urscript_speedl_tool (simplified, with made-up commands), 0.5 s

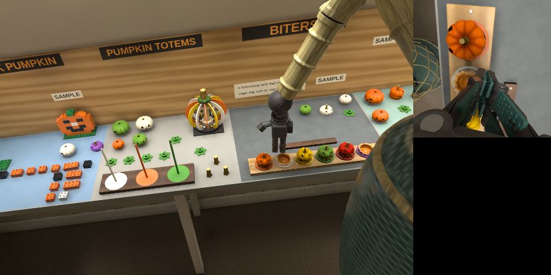R 176 984 987, 0 100 0, 17 0 99, 1. Base. Camera 1054, -8 67 74, 99 12 0

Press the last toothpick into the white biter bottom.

speedl(in_tool([-0.001, 0.000, 0.015, 0.00, 0.00, 0.00]), a=5)
rq_move(255)
set_base([0.000, 0.000, 0.000])
